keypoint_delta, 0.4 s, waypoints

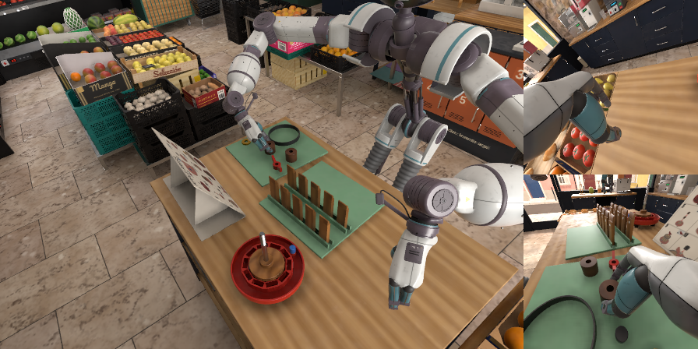R -58 897 1151, 53 85 5, 8 0 -100, 29, tips 21 23 153, 22 89 155, 9 54 90. L 251 762 370, 0 100 0, 37 0 93, 35, tips 22 -20 153, 22 -96 155, 9 -55 92. Base. Camera 1806, -7 68 73, 99 10 0

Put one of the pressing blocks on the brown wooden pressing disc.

R500469495500501482497501512t501514498i502486497m500500494 L500500499501500505497500497t500500500i500501500m500499498 B500500500
